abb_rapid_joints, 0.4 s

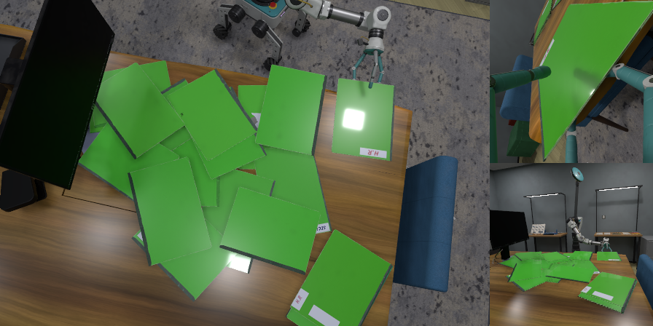R joints 46 13 -44 56 -38 -86 -83, 784 -395 16, 44 -85 -30, -14 26 -95, 65, tips 0 -39 200, 33 20 200, -33 20 199. Torso joints 263. Base. Camera 766 -1262 1418, -14 20 -97, 81 59 1
MoveAbsJ [46.3,13.2,-43.5,55.9,-38.4,-85.8,-83.0], vmax, fine, tool0;
g_MoveTo 64.6;
Set_thumb [0.0,-38.7,199.6];
Set_index [33.4,19.7,199.5];
Set_middle [-33.2,19.6,199.1];
Set_torso [263.2];
Set_base [0.0,0.0,0.0];

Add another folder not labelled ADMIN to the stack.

MoveAbsJ [46.3,13.2,-43.7,55.7,-38.7,-85.8,-82.7], vmax, fine, tool0;
g_MoveTo 60.2;
Set_thumb [0.0,-24.7,199.6];
Set_index [33.5,19.9,199.4];
Set_middle [-34.2,19.6,200.1];
Set_base [0.0,0.1,0.0];
